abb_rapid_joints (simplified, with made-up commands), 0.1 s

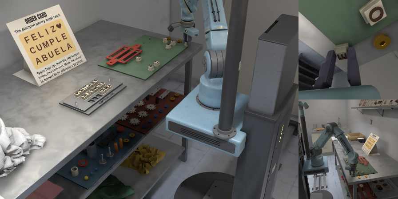R joints 51 39 5 104 -15 43 59, 407 -376 881, 2 1 -100, 91 -41 1, 23. Torso joints 502. Base. Camera -457 1304 1739, 46 -70 -55, -84 -54 -1
MoveAbsJ [51.1,38.7,4.9,103.9,-14.9,43.2,58.7], v10, fine, tool0;
g_MoveTo 23.0;
Set_torso [501.8];
Set_base [0.0,0.0,0.0];

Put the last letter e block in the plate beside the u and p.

g_MoveTo 10.0;
